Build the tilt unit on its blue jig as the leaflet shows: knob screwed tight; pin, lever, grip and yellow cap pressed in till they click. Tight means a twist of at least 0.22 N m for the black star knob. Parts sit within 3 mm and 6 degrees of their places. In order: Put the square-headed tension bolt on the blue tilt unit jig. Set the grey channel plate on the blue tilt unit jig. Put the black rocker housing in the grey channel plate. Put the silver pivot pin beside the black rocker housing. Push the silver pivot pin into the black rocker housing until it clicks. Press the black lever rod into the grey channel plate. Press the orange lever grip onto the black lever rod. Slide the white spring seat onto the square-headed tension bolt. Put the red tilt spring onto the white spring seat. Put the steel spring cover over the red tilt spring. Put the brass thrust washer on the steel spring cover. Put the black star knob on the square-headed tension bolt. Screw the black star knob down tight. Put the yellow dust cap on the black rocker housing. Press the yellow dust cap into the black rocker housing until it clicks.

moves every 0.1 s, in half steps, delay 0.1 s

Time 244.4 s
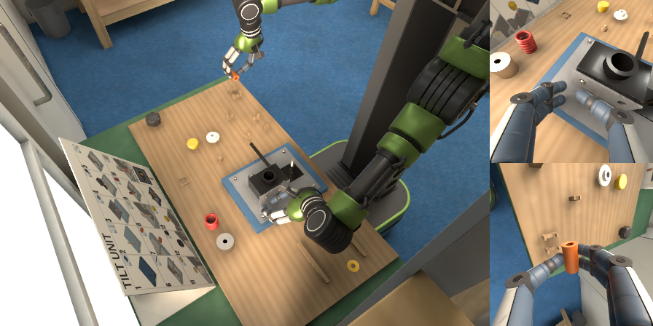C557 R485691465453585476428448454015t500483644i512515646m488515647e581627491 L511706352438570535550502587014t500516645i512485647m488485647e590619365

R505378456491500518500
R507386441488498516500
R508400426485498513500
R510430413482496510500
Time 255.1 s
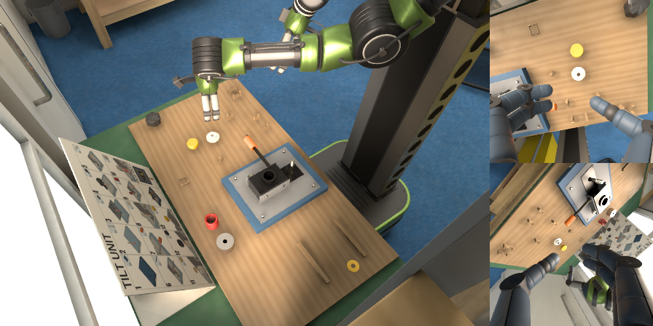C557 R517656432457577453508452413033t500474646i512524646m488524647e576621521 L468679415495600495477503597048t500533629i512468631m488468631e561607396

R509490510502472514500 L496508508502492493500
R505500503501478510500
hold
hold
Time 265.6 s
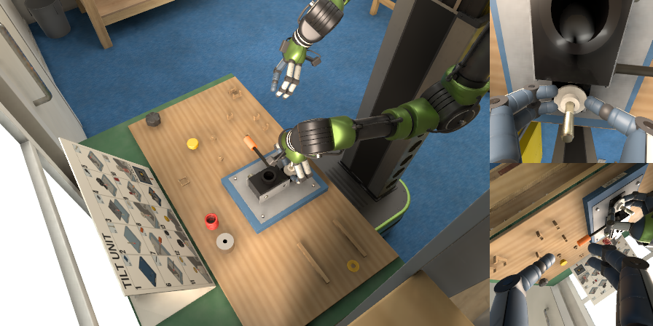C557 R519684435460574447530456416048t500467646i512532647m488532647e579647529 L526711381501600497446503584033t500525629i512475630m488476630e617659392

Lt500498500i500502500m500501500
R501500497495502497500 Lt500501500i500499500m500499500
R502500493489506493500 L500496500t500502500i500498500m500498500
R507502481481512485500 L500480500t500503500i500497500m500497500
R510506465477518480500 L502460499t500504500i500496500m500496500
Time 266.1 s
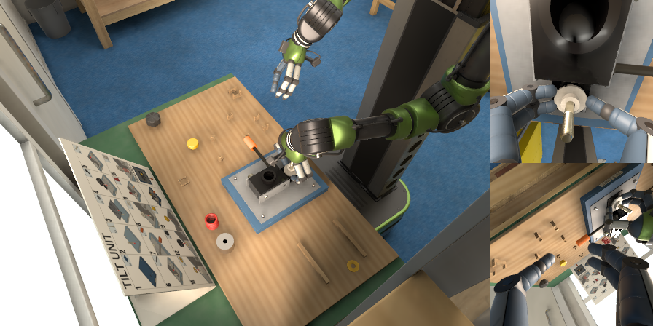C557 R519684434461573445527452417048t500467646i512532647m488532647e579647529 L526711381502600497446504584037t500527629i512473631m488474631e617659392

R511506448472520477500 L503438497500496500500m500496500
R509506436471522475500 L505422494502492499500
R501498430471524474500 L511412482502482499500t500501500
R494492428472526471500 L519410467502474499500t500501500
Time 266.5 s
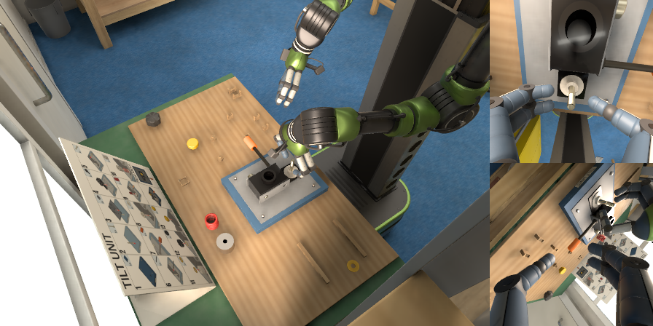C557 R521685425463569438509436424048t500467646i512532647m488532647e579649524 L526700380501600497444503583044t500531629i512470631m488470631e617659392

R488486428472526471500 L532428442500466500500
R484484428475526472500 L544452421501460502500
R480484429475526472500 L553482402501458502500
R478486429476526472500 L558504392501458502500
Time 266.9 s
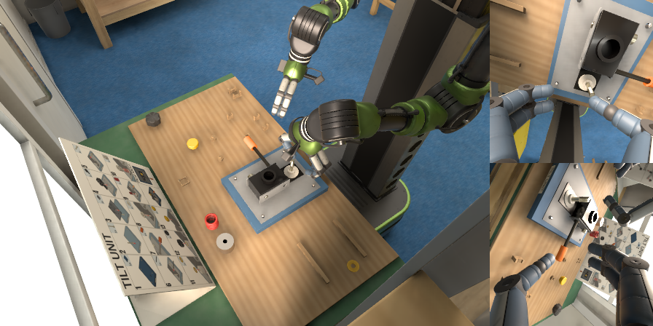C557 R518683412464565433486425435048t500467646i512532647m488532647e576654513 L532688370501600498428502569045t500531629i512470631m488470631e618659392

R474488431476528472500 L560522389500458500500
R470490430478528471500 L561534389500460500500
R468490432478530471500 L560540389500460500500
R466492433478530471500 L560546391498462501500
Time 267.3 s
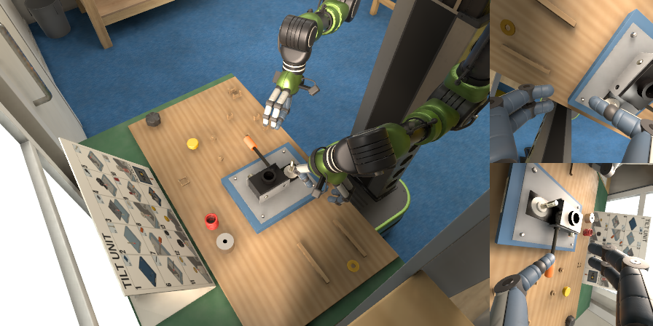C557 R513681399463562431462422450048t500467646i512532647m488532647e571657502 L542692350500600500413500549045t500531629i512470631m488470631e622659394

R465496435480530471500 L558550392498462501500
R464498438480530471500 L559554394498460501500
R462500440482530470500 L557556394498458501500
R462504440482530470500 L554560399498458501500
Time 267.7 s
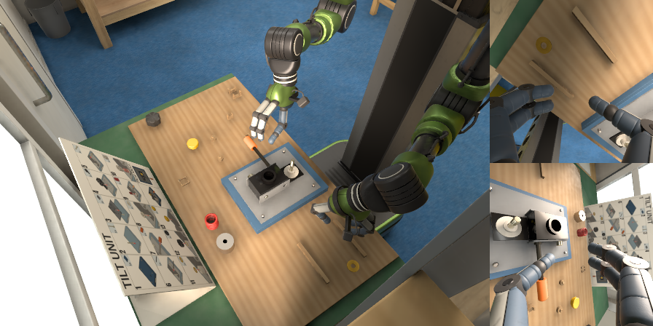C557 R507680388461561430441426468048t500467646i512532647m488532647e565659491 L552701331500600501404499527045t500531629i512470631m488470631e621659394

R459506444482530470500 L546558414498460501500
R460508446482530468500 L537552432498462501500
R458510446484530467500 L524542457497470499500
R457514449484530467500 L514528477497478499500
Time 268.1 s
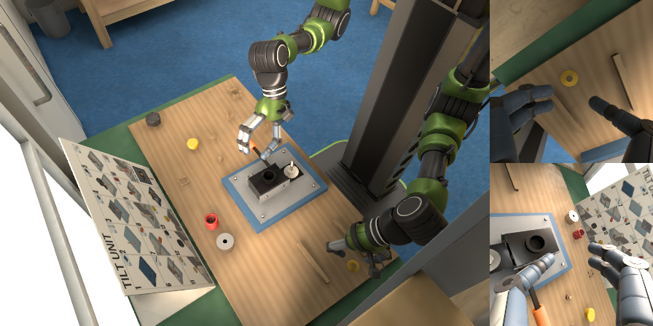C557 R500682377460561432423437488048t500467646i512532647m488532647e558659482 L560710317499600501400499504045t500531629i512470631m488470631e620659392

R455518451486528469500 L506516492
R456522453486528469500 L503506497498494501500
R457526455485528467500 L503502501498498501500
R455528456485530467500
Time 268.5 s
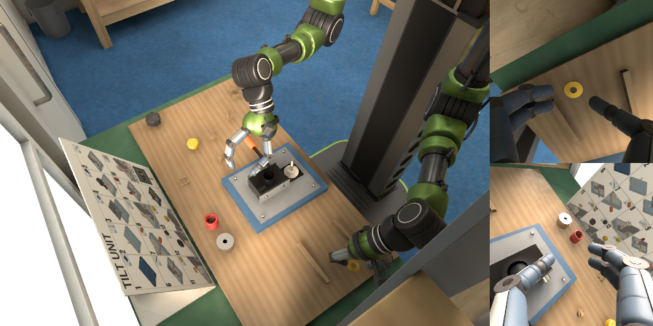C557 R492685368460563433412453507048t500467646i512532647m488532647e552658474 L561713315499600500400499496045t500531629i512470631m488470631e620659392

R453528458487530466500 L501498502
R451528463487530466500
R451530465487528466500
R452534467487528466500
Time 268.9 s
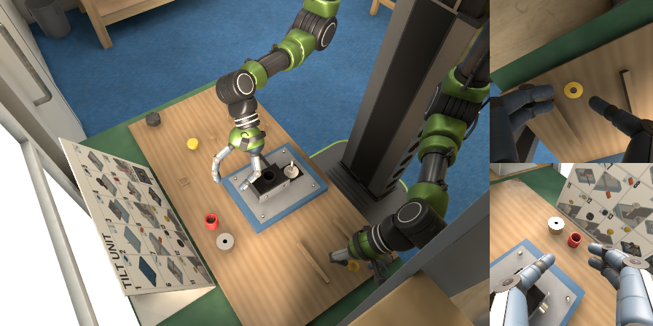C557 R484691360462567436407473527048t500467646i512532647m488532647e545656467 L561713315499600500400499496045t500531629i512470631m488470631e620659392

R456540466490526468500
R460544466490524469500
R471540469492518475500
R482532476493514483500
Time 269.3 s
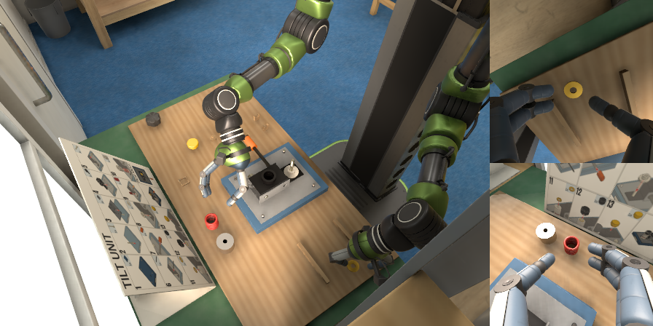C557 R476698354466570437409494542048t500467646i512532647m488532647e538652461 L561713315499600500400499496045t500531629i512470631m488470631e620659392

R492518488495508491500
R497508497
hold
hold
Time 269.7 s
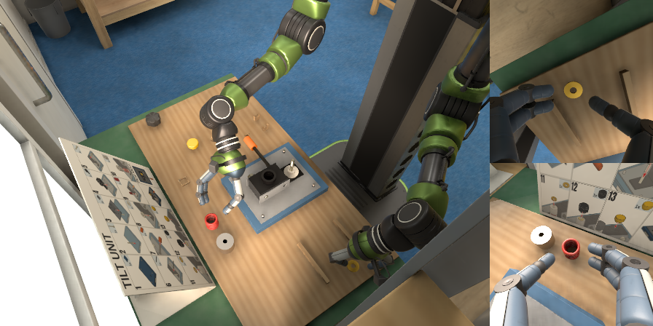C557 R474702351467570437411500546048t500467646i512532647m488532647e535651458 L561713315499600500400499496045t500531629i512470631m488470631e620659392

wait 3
R501498504
hold
hold
R496512495 Lt500499500i500501500m500501500
R493528483502500499500 Lt500496499i500503499m500503499
R488540476 Lt500499500i500501500m500501500
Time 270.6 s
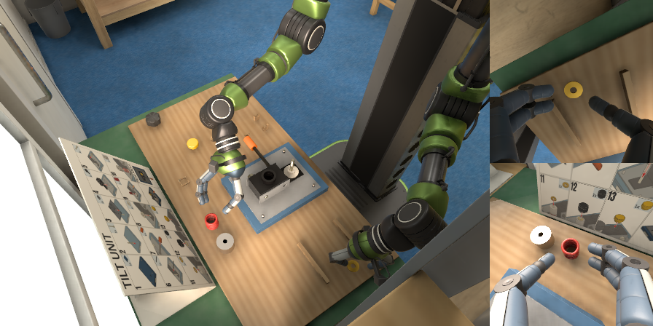C557 R474702351467570437411500546048t500467646i512532647m488532647e535650458 L561713315499600500400499496044t500531629i512470631m488470631e620659392

R487542473 Lt500496499i500503499m500503499
R489534478 Lt500500501i500501500m500501500
R491524484
R496512493
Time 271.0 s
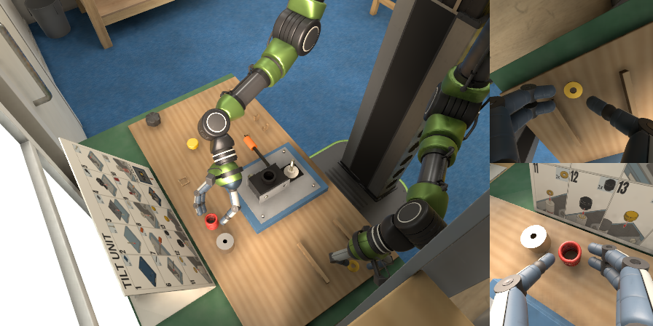C557 R472710347467571438411500546048t500467646i512532647m488532647e530647452 L561713315499600500400499496039t500528629i512472630m488472630e620659392

R499504498
hold
hold
hold
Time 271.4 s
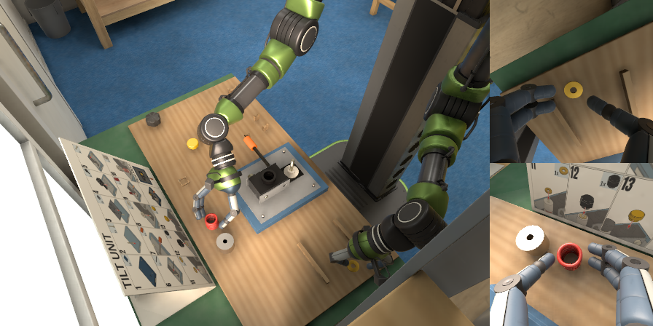C557 R471711345467571438411500546048t500467646i512532647m488532647e529645450 L561713315499600500400499496040t500529630i512472630m488472630e620659392

Rt500505500i500495500m500495500
R501498502
Rt500505500i500495500m500495500
R501498502497502499500t500505500i500495500m500495500
Rt500505500i500495500m500495500
